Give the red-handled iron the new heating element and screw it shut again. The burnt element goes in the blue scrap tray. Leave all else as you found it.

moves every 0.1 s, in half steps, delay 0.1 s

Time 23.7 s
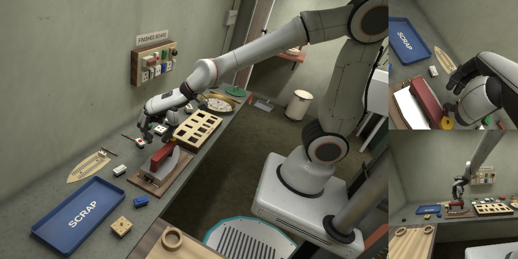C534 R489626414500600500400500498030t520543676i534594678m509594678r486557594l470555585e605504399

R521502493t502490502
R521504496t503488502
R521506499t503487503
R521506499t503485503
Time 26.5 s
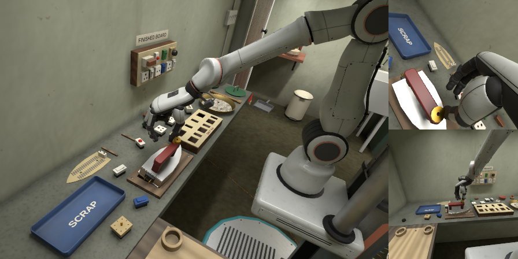C534 R493626418501600500400501497036t519537677i534594678m509594678r486557594l470555585e608504399

R486500502t508498500
R486498502t508500500
R487498500t508501500
R490500500
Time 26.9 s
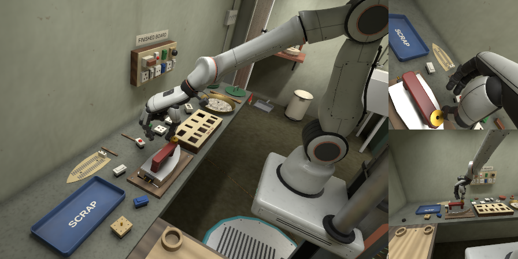C534 R489626419500600499400500497036t522537677i534594678m509594678r486557594l470555585e605504400

R493500502
R493500502
R493500502
R492500504t501498501
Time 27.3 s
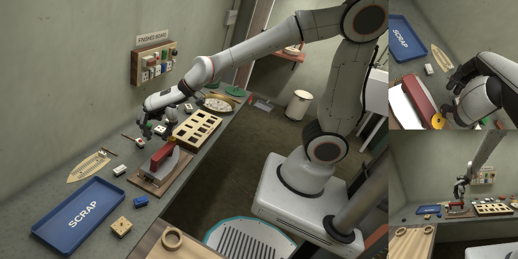C534 R487626419501600499400501497035t526538677i534594678m509594678r486557594l470555585e603505401

R491498505t497500500
Rt495502500
hold
hold
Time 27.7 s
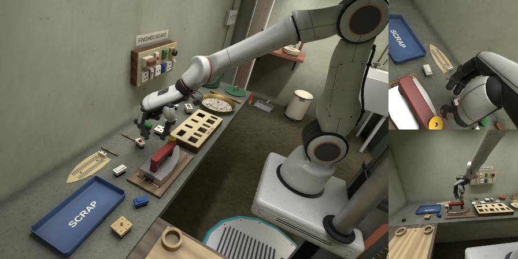C534 R485627420501600499400501498035t523538677i534594678m509594678r486557594l470555585e601505402

hold
R498500499500492500500
R495500496500480500500
R492502494500474500500
R492502494499468502500
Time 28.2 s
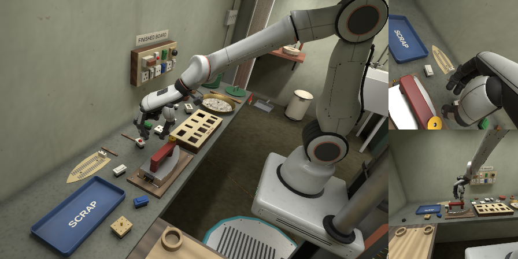C534 R484627419501600500400501491034t522538677i534594678m509594678r486557594l470555585e600506402

R489502494499466502500
R489502494499468502500
R491502493500468500500
R492502494500466500500
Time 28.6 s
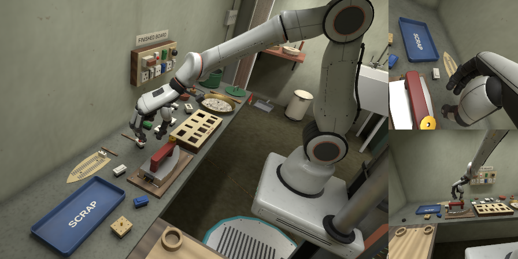C534 R481628418500600500407500464034t522538677i534594678m509594678r486557594l470555585e592508406

R489502494497466500500
R489502494497468500500
R491502495500468500500
R492502494500468500500
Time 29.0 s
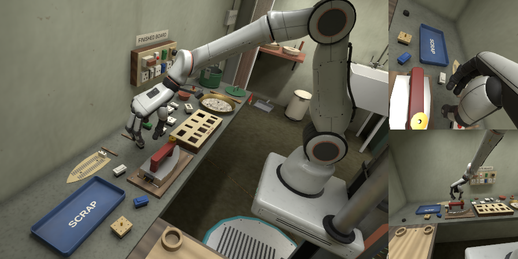C534 R479628416500600500417500444034t522538677i534594678m509594678r486557594l470555585e587510408

R491502493498466499500
R491506493498468499500
R492522494499472502500
R495538493499476502500
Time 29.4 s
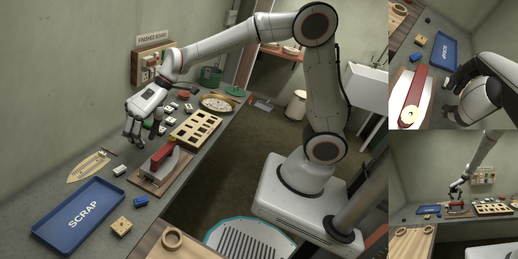C534 R477629415500600500434500425034t522538677i534594678m509594678r486557594l470555585e580514411

R501550496500484500500
R505554497
R508552496
R508548496
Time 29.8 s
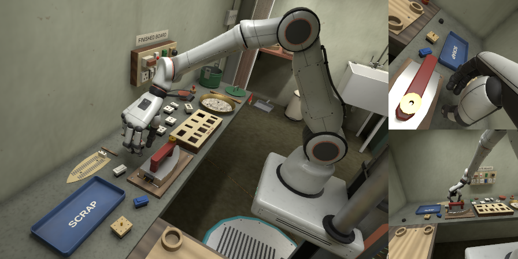C534 R476640413500600500444500417034t522538677i534594678m509594678r486557594l470555585e572519414

R510536497
R510522497
hold
hold
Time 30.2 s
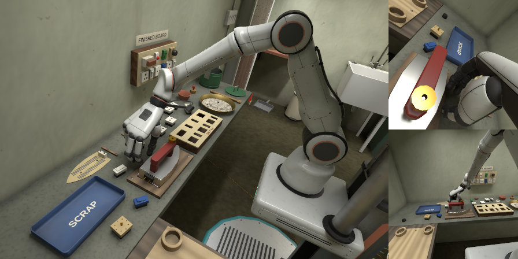C534 R478648413500600500443500418034t522538677i534594678m509594678r486557594l470555585e570521415

R503498500
hold
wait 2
R503498500
R507498498
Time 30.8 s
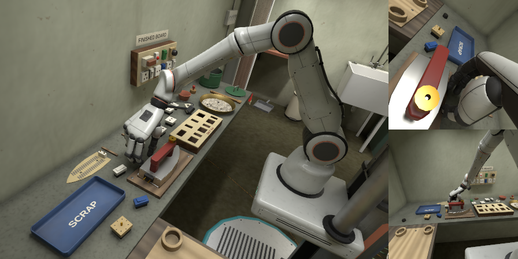C534 R478649412500600500443500418034t522538677i534594678m509594678r486557594l470555585e570521415

R510498497
R510498497
R508498499
R510498500
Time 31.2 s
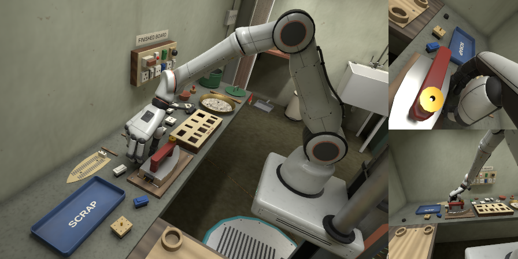C534 R479649412500600500443500418034t522538677i534594678m509594678r486557594l470555585e571521414

R509498502
R507498501
R507498501i500499501
R508498499
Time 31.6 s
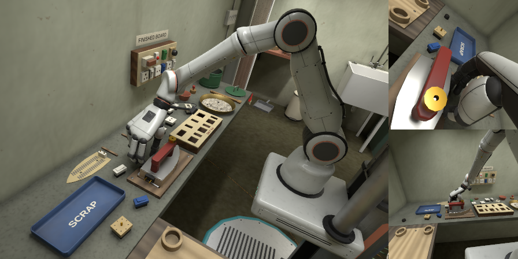C534 R481648412500600500443500418035t522538677i534595678m509594678r486557594l470555585e572520414

R508498499i500498500
hold
hold
R495484506498500499500
R488466511498502499500i501497499
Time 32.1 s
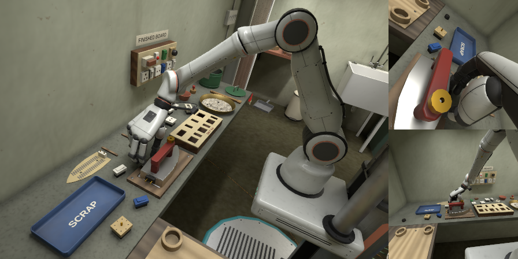C534 R481648412500600500443500418035t521538677i533595679m509594678r486557594l470555585e572520414

R489442514500512500500
R496426512500524500500i500501500
R503422510500532500500
R507432511500534500500
